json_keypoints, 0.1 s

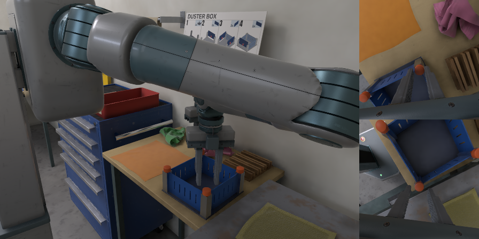R 353 -279 985, 0 0 -100, 87 -50 0, 41. L 501 -69 966, 0 0 -100, 99 -17 0, 28. Base. Camera -95 -774 1428, 54 77 -36, 82 -57 1
{"right": {"points": [353.2, -278.9, 1105.0, 326.3, -263.3, 985.2, 379.3, -293.7, 984.9]}, "left": {"points": [500.8, -69.8, 1085.6, 524.6, -73.5, 965.6, 477.4, -65.5, 965.6]}, "base": [0.0, 0.0, 0.000]}

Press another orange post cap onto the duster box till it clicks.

{"right": {"points": [353.5, -278.8, 1104.3, 326.5, -263.2, 984.5, 379.5, -293.7, 984.2]}, "left": {"points": [501.3, -69.0, 1085.7, 530.1, -74.3, 965.8, 473.2, -64.6, 965.6]}, "base": [-0.2, 0.1, 0.000]}
